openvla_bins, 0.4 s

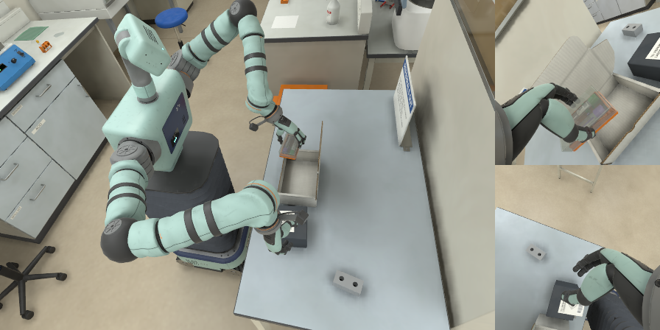R 108 172 711, 61 1 79, -28 94 20, 40, tips 12 13 105, 18 65 106, 3 66 105. L 150 -77 1023, 16 60 78, -93 -18 33, 52, tips 13 -10 104, 18 -74 105, 3 -75 105. Base. Camera 1762, -16 -61 -78

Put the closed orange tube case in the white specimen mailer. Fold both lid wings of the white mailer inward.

128 128 128 128 128 128 127 128 128 128 128 128 128 128 128 128 134 140 133 127 125 124 119 128 128 128 128 128 128 128 128 128 128 128 128
